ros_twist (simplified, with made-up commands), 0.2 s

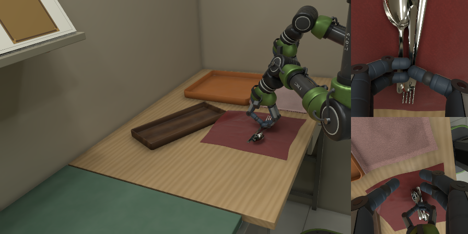R 338 -223 140, 0 0 -100, -97 24 0, 32, tips 0 -25 145, 12 24 146, -12 24 146. L 362 -49 17, 0 0 -100, 99 -10 0, 0, tips 0 7 128, 12 -7 130, -12 -7 130. Base. Camera 37 1024 593, 49 -76 -42, -86 -50 -10

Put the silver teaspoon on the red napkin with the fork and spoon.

right_twist: {linear: {x: 0.000, y: 0.000, z: 0.000}, angular: {x: 0.00, y: 0.00, z: 0.00}}
right_gripper: {position: 0.032}
right_thumb: {thumb_x: 0.000, thumb_y: 0.000, thumb_z: 0.000}
right_index: {index_x: 0.000, index_y: 0.000, index_z: 0.000}
right_middle: {middle_x: 0.000, middle_y: 0.000, middle_z: 0.000}
left_twist: {linear: {x: 0.000, y: 0.000, z: 0.000}, angular: {x: 0.00, y: 0.00, z: 0.00}}
left_gripper: {position: 0.015}
left_thumb: {thumb_x: 0.000, thumb_y: 0.067, thumb_z: 0.008}
left_index: {index_x: 0.000, index_y: -0.050, index_z: 0.005}
left_middle: {middle_x: 0.000, middle_y: -0.062, middle_z: 0.009}
cmd_vel: {linear: {x: 0.000, y: 0.000}, angular: {z: 0.00}}
